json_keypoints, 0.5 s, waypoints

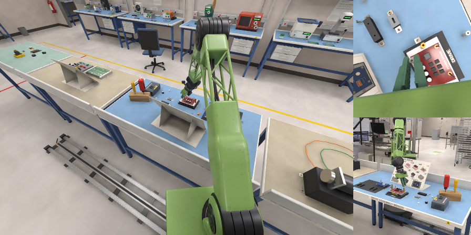R 983 61 71, 31 29 -90, 68 -73 0, 11. Base. Camera 19 189 852, 67 -5 -74, -8 -100 0
{"arm": {"points": [946.0, 25.7, 179.0, 973.0, 72.1, 70.6, 993.8, 49.7, 70.5]}, "base": [0.0, 0.0, 0.000]}

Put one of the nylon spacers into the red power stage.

{"arm": {"points": [945.9, 25.5, 175.4, 976.1, 68.3, 66.9, 990.4, 53.0, 66.8]}, "base": [0.2, 0.2, 0.000]}
